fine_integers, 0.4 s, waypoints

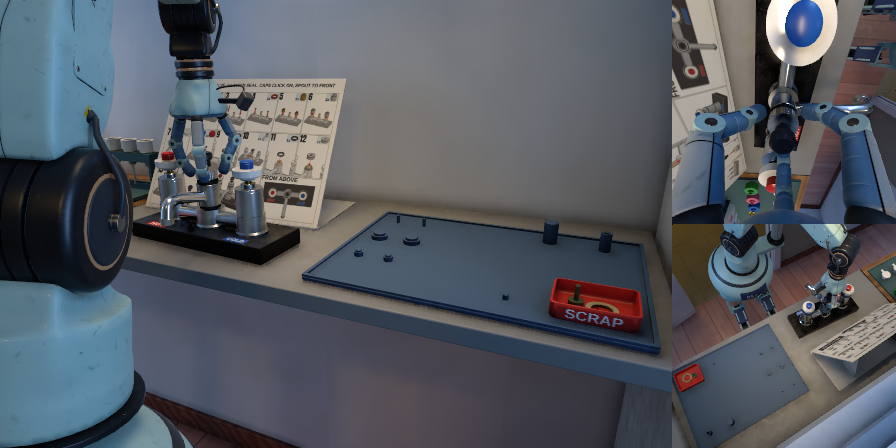R 357 191 129, 0 0 -100, -92 40 0, 46, tips 0 -31 146, 27 15 146, -27 15 146. Base. Camera -257 -404 308, 83 46 -32, 48 -88 -2
35709,19139,12935,-17272,26231,-5,4612,0,-3119,14610,2705,1525,14629,-2705,1502,14649,0,0,0

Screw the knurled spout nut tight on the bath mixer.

35721,19152,12936,-25484,18379,16,4695,0,-3137,14599,2686,1519,14595,-2705,1504,14619,-6,2,0
